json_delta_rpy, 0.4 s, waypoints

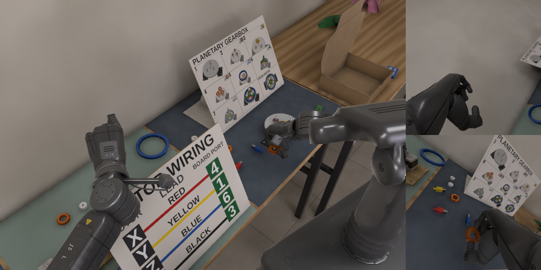R 450 -282 74, -1 0 -100, 100 -8 -1, 21, tips 17 22 107, 17 71 108, 6 45 65, -10 42 57, -21 42 52. L 518 204 346, 73 -15 -67, -62 27 -74, 19, tips 16 -23 106, 17 -71 108, 6 -43 74, -10 -40 66, -21 -39 60. Base. Camera -81 345 958, 58 -38 -72, -55 -84 0

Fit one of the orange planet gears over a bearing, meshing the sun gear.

{"right": {"position": {"x": 42.0, "y": -63.6, "z": 40.0}, "rotation": {"roll": -0.1, "pitch": 0.1, "yaw": 6.4}, "grip": 0.06, "thumb": {"thumb_x": -0.6, "thumb_y": 2.8, "thumb_z": -1.9}, "index": {"index_x": 0.9, "index_y": -5.3, "index_z": -2.1}, "middle": {"middle_x": 0.0, "middle_y": 0.0, "middle_z": -0.3}, "ring": {"ring_x": -0.1, "ring_y": 0.1, "ring_z": -0.1}, "little": {"little_x": 0.4, "little_y": 0.0, "little_z": 0.1}}, "left": {"position": {"x": 0.2, "y": -0.4, "z": -0.3}, "thumb": {"thumb_x": 0.2, "thumb_y": 0.8, "thumb_z": 0.5}, "index": {"index_x": 0.0, "index_y": -0.1, "index_z": 0.1}, "middle": {"middle_x": 0.0, "middle_y": 0.0, "middle_z": 0.2}, "ring": {"ring_x": -0.4, "ring_y": -0.1, "ring_z": 0.6}, "little": {"little_x": 0.3, "little_y": 0.5, "little_z": -0.4}}, "base": {"forward": -0.1, "left": 0.2, "turn_left": 0.0}}
